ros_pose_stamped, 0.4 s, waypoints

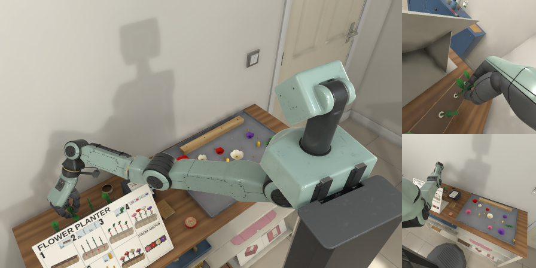R 528 604 157, 0 -4 -100, -47 88 -3, 1, tips 20 42 149, 21 71 150, 8 53 83, -13 49 74. Base. Camera -337 438 1215, 68 -30 -67, -41 -91 -1
pose: {position: {x: 0.5284, y: 0.6037, z: 0.1571}, orientation: {x: 0.245, y: -0.969, z: 0.018, w: 0.003}}
gripper: {position: 0.0006}
thumb: {thumb_x: 0.0198, thumb_y: 0.0421, thumb_z: 0.1486}
index: {index_x: 0.0213, index_y: 0.0707, index_z: 0.1501}
middle: {middle_x: 0.0078, middle_y: 0.0529, middle_z: 0.0825}
ring: {ring_x: -0.0133, ring_y: 0.0495, ring_z: 0.0737}
base: {forward: 0.0000, left: 0.0000, turn_left: 0.000}

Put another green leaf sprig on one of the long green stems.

pose: {position: {x: 0.5284, y: 0.6037, z: 0.1572}, orientation: {x: 0.245, y: -0.969, z: 0.018, w: 0.003}}
gripper: {position: 0.0054}
thumb: {thumb_x: 0.0197, thumb_y: 0.0384, thumb_z: 0.1486}
index: {index_x: 0.0204, index_y: 0.0753, index_z: 0.1500}
middle: {middle_x: 0.0077, middle_y: 0.0528, middle_z: 0.0831}
ring: {ring_x: -0.0132, ring_y: 0.0495, ring_z: 0.0737}
base: {forward: 0.0000, left: 0.0000, turn_left: -0.001}
